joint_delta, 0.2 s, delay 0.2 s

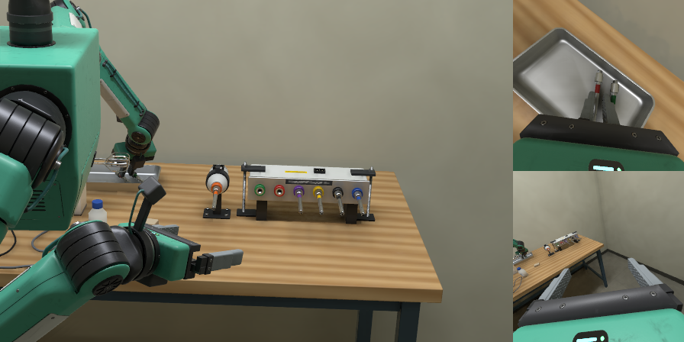R joints -28 34 56 140 -67 72 -38, 347 -356 372, 63 74 -25, 76 -65 -1, 110. L joints 67 104 -123 87 53 -51 -49, 126 865 36, -28 52 -80, 88 47 0, 15. Torso joints 770. Base. Camera 349 -1461 883, 6 94 -34, 100 -5 4

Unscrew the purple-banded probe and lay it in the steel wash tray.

R500501500500500500501500 L504570614597470390437524
